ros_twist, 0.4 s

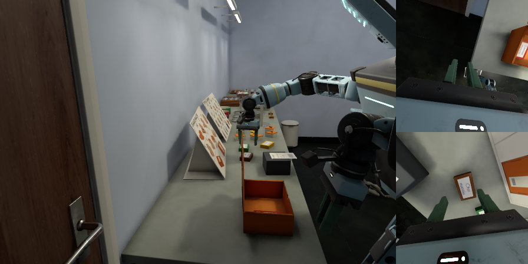R 494 -536 97, -1 0 -100, 95 -30 -1, 70. L 373 332 200, 26 -1 -96, -5 -100 0, 22. Base. Camera 558 873 552, 14 -95 -27, -99 -13 -4

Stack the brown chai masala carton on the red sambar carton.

right_twist: {linear: {x: 0.005, y: -0.015, z: -0.020}, angular: {x: 0.00, y: -0.01, z: 0.07}}
right_gripper: {position: 0.070}
left_twist: {linear: {x: 0.000, y: 0.000, z: 0.000}, angular: {x: 0.00, y: 0.00, z: 0.00}}
left_gripper: {position: 0.022}
cmd_vel: {linear: {x: 0.000, y: 0.000}, angular: {z: 0.000}}
